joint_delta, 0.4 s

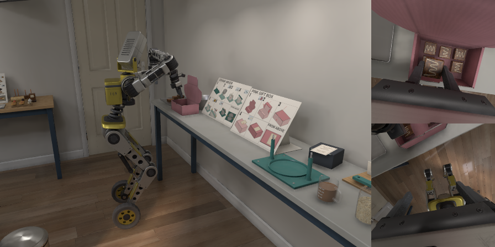R joints 121 7 -75 107 -55 97 -74, 240 36 256, 0 0 -100, 0 -100 0, 110. L joints 94 32 -82 112 78 -98 86, 445 95 124, 32 5 -95, 13 -99 -1, 44. Torso joints 325. Base. Camera -87 -2154 632, 23 92 -31, 97 -25 -1

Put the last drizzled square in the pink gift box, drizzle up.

R500500500500500499500500 L489418490468481493569495 B500500500
